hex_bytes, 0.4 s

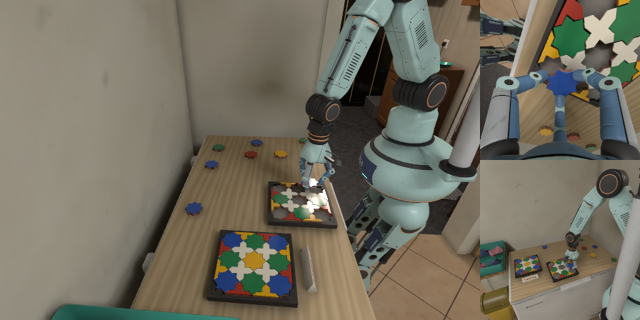R 230 522 714, 0 100 0, -100 0 8, 46, tips 0 -30 146, 27 16 147, -27 15 146. Base. Camera 591, -1 52 85, 100 1 0

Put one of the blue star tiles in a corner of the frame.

81270A8567FF7F2817C788008008008087F47FB800800800800800800
